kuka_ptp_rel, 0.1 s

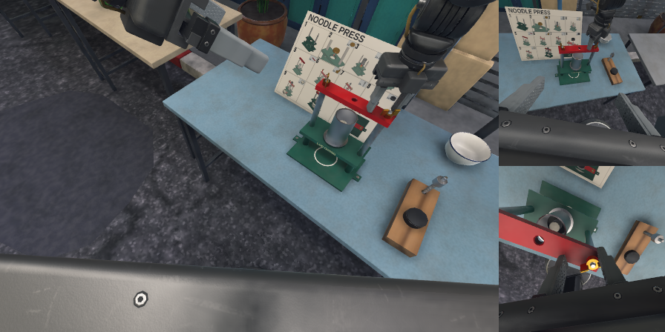R joints 122 33 -127 102 -67 22 -23, 536 -287 281, 0 0 -100, -4 -100 0, 47. L joints 121 36 -70 138 -62 5 -30, 401 41 512, 38 -67 -64, -86 -50 1, 110. Torso joints 709. Base. Camera 118 4 669, 52 3 -85, 6 -100 0

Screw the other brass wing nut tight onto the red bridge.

R: PTP_REL {A1 0.22, A2 0.67, A3 -0.21, A4 0.49, A5 -0.06, A6 -0.17, A7 -0.97}
R: GRIP(46.7)
